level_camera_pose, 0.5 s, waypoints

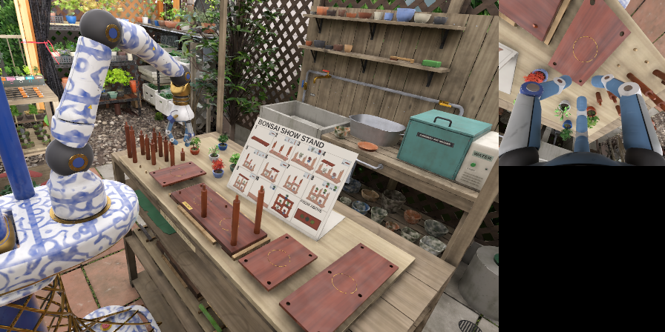R -224 466 1076, 2 100 -2, -74 2 68, 36, tips 0 -27 147, 22 13 147, -22 13 147. Base. Camera 640, 4 46 89, 100 -8 0
R444617519502600498426502568036t500500500i500500500m500500500 B500500500

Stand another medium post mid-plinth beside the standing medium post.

R429619538501600500426501568036m500500499
